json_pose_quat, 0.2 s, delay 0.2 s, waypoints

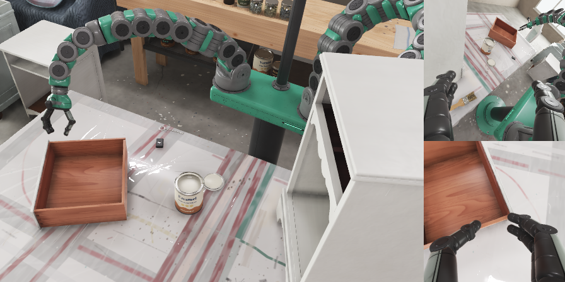R 747 -631 155, 48 15 -87, 34 -94 2, 45, tips 0 -32 145, 12 30 147, -12 30 146. L 360 300 425, 41 -67 -62, -61 -71 36, 126, tips 0 75 145, 12 -74 147, -12 -74 147. Camera 1420 360 1192, -64 -31 -71, -48 88 5
{"right": {"position": [0.747, -0.631, 0.155], "rotation": [0.032, -0.951, -0.168, -0.256], "gripper": 0.045, "thumb": [0.000, -0.032, 0.145], "index": [0.012, 0.030, 0.147], "middle": [-0.012, 0.030, 0.146]}, "left": {"position": [0.360, 0.300, 0.425], "rotation": [0.296, 0.867, -0.242, 0.320], "gripper": 0.126, "thumb": [0.000, 0.075, 0.145], "index": [0.012, -0.074, 0.147], "middle": [-0.012, -0.074, 0.147]}}

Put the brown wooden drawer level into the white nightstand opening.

{"right": {"position": [0.816, -0.618, 0.151], "rotation": [0.011, -0.928, -0.226, -0.295], "thumb": [0.000, -0.030, 0.145], "index": [0.012, 0.029, 0.146], "middle": [-0.012, 0.029, 0.146]}}
